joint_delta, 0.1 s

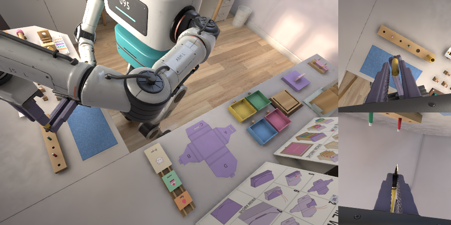R joints 21 19 -62 106 -54 -33 79, 520 79 144, 85 53 5, -53 85 1, 11. L joints 96 18 -81 74 92 -102 -99, 527 84 215, 0 0 -100, 41 -91 0, 22. Torso joints 334. Base. Camera 482 453 661, -47 -26 -84, -68 71 16

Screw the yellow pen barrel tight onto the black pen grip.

R497499501496492503506490 L502503491502506508795500 T503 B500500500
